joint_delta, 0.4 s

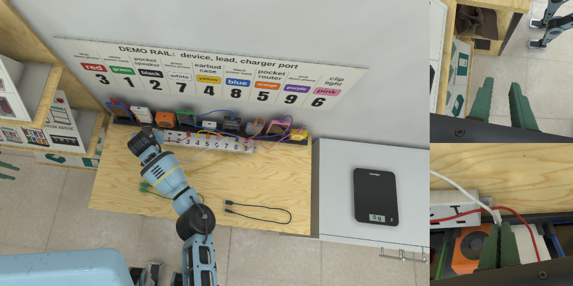R joints 87 -7 -60 49 35 -73 34, 674 45 76, 45 11 -89, -24 97 0, 2. L joints 98 78 -75 85 112 -92 -89, 444 480 168, -6 -41 -91, -99 12 1, 22. Torso joints 450. Base. Camera 343 -249 1123, 30 4 -95, 12 -99 0

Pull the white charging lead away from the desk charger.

R502501502504501494500498
